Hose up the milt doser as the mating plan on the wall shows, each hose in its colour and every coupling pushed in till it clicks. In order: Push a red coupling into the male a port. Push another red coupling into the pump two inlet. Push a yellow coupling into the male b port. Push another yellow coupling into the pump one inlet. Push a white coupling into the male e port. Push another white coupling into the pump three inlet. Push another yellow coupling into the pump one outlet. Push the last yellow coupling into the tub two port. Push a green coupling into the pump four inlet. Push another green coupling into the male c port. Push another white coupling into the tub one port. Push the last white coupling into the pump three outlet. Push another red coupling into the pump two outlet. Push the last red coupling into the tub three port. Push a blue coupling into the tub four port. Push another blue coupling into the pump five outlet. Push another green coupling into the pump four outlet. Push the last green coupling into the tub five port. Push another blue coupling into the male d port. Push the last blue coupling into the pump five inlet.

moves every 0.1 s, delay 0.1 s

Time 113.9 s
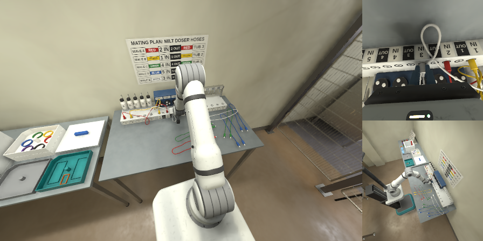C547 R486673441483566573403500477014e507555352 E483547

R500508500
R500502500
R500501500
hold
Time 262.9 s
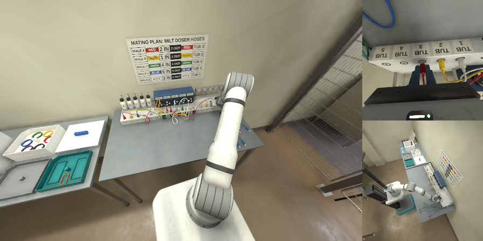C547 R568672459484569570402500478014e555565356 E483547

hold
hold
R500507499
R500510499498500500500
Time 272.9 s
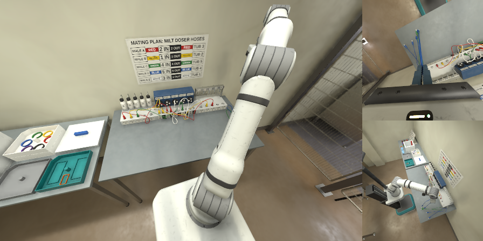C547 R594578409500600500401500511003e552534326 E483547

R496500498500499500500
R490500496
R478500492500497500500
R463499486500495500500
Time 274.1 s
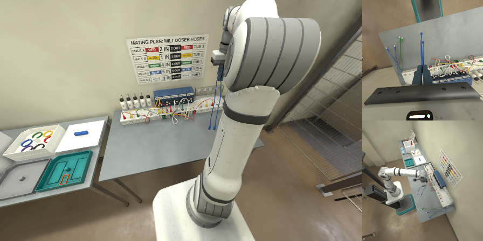C547 R545579390501600501401501489003e531519299 E483547

R444513479500493501500
R454524483500494501500
R466535489500496501500
R479544495499498500500
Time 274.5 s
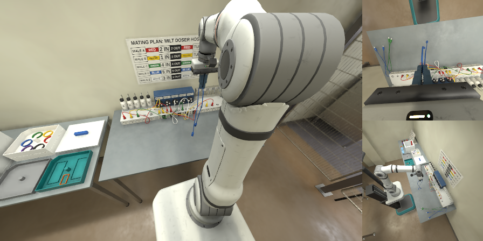C547 R524586381500600501402501479003e526517289 E483547

R483549496499499500500
R479551496
R472550494
R466550493
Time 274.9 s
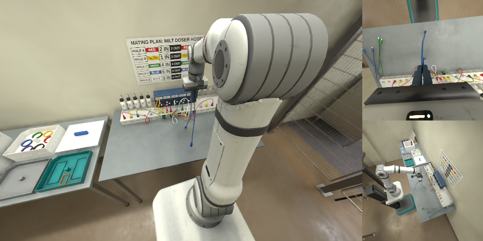C547 R515606379501600500402501478003e524517291 E483547

R462550492
R460550492
R460550492
R460551492
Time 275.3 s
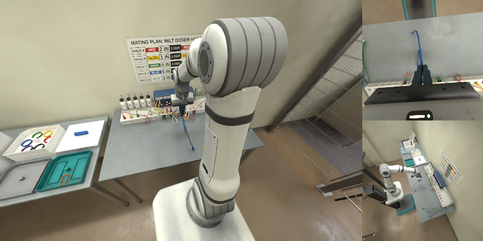C547 R501624376501600500402501478003e520519298 E483547

R460551492
R460550492
R460550492
R461550491
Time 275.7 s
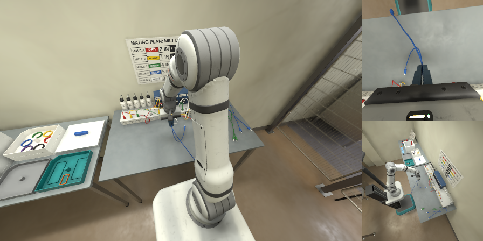C547 R485645373501600500402501478003e511524310 E483547

R460551492
R460551492
R460550492
R461549492
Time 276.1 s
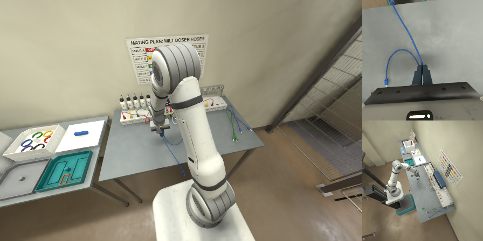C547 R467669368501600500402501478003e497533322 E483547

R465544493
R472535495
R481523497
R491511499
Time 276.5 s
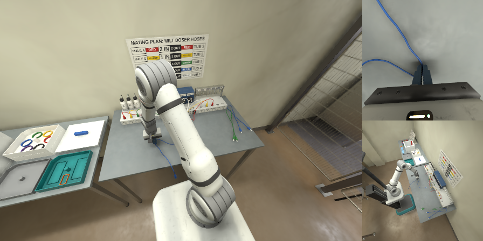C547 R455685365501600500402501478003e482545329 E483547

R497503500500500501531
R500500500
hold
hold
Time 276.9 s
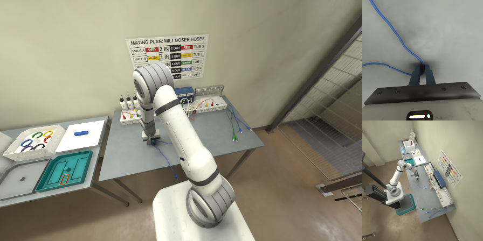C547 R452688365500600500402500478013e480547330 E483547

hold
hold
R500497500
R500492500
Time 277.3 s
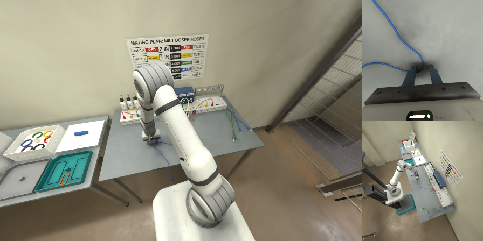C547 R452688365500600500402500478034e480547330 E483547

R500483499
R500474499
R500474500
R500485500
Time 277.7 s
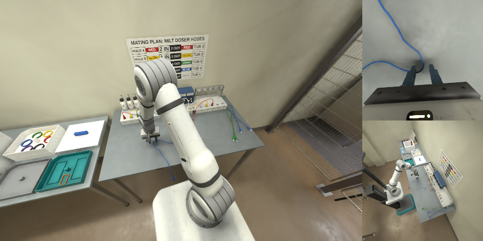C547 R452680365500600500402500478034e483543327 E483547

hold
hold
hold
hold
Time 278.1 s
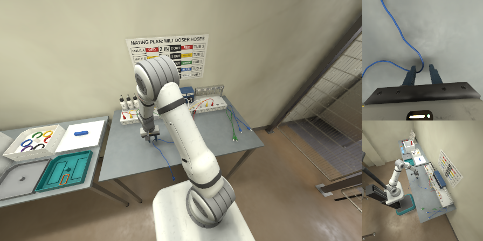C547 R452678365500600500402500478034e484541325 E483547

hold
hold
R508495504502495498494
R517491508504489496500
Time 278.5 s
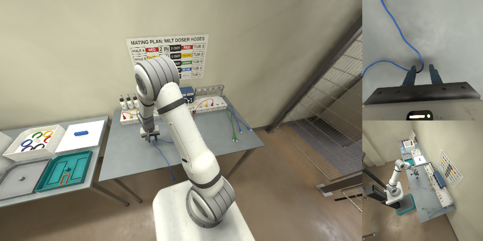C547 R453678365500600500403500478034e484541325 E483547

R522490510505481493500
R522493510505475490500
R521494510505472487500
R520494510505470486500
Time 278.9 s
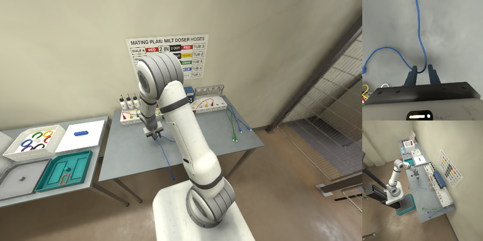C547 R461674369510599508414513451028e487538324 E483547

R520493510505469485500
R520494511504470485500
R520494511503470484500
R521494511503470484500
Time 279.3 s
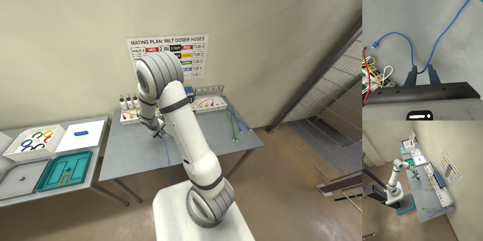C547 R468672373522595520442529424028e487537322 E483547

R521494511503470484500
R521494511503471483500
R521494512502471483500
R521495512501471482500
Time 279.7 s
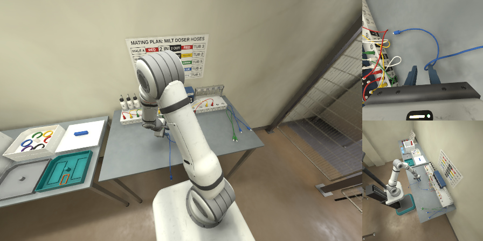C547 R478669378532587537494541409028e487537321 E483547

R522495512501471482500
R522496513501471482500
R522496513500472482500
R523497513499472482500
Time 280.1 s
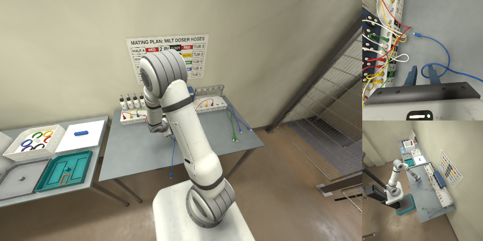C547 R487668384534579552541537417028e489536322 E483547

R523498513499471482500
R523498513499471482500
R524500513499471483500
R525503514498472483500
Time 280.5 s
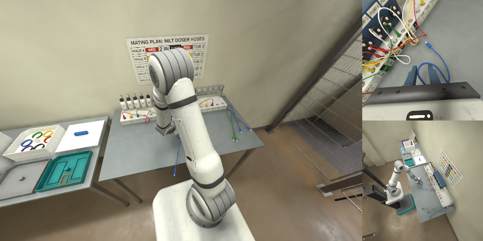C547 R495667388530572562575522438028e493537326 E483547

R529511515498477486500
R530518516497484489500
R522521511497492493500
R511518506498498497500
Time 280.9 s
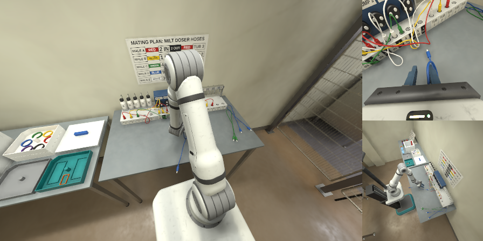C547 R508672395522570568594502467028e501540334 E483547

R503510501
R501504500499501500500
hold
hold
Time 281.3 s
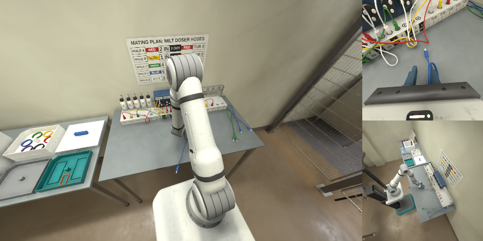C547 R510676396523571567594500467028e502544339 E483547

hold
hold
R504500506500499500500
R509502512500498500500
R514504518500497500500
